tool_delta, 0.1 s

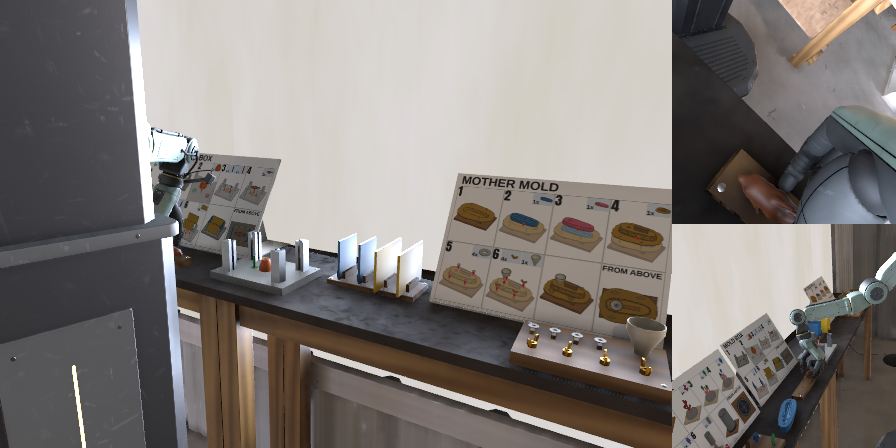R -443 357 1208, 1 94 35, -49 31 -82, 21, tips 19 28 148, 20 84 149, 8 52 89, -13 48 79. Base. Camera 402, 0 23 97, 100 -1 0

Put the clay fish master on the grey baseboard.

R501500502500500500501t500500500i500500500m500500500r500500500 B500500500
